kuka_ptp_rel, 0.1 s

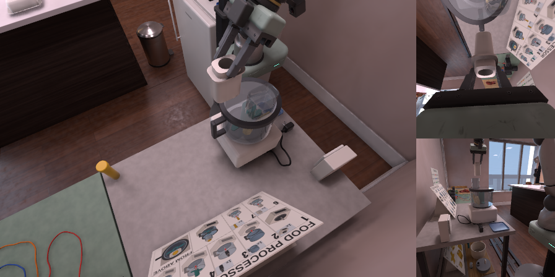R joints 18 14 -19 70 -24 78 56, 441 -379 444, -1 -56 -83, 100 -2 0, 45. Torso joints 416. Base. Camera 736 -564 747, -45 19 -87, 48 88 -6

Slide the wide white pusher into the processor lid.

PTP_REL {A1 -2.02, A2 -0.38, A3 0.64, A4 -0.46, A5 -1.01, A6 1.82, A7 1.75}
GRIP(34.6)
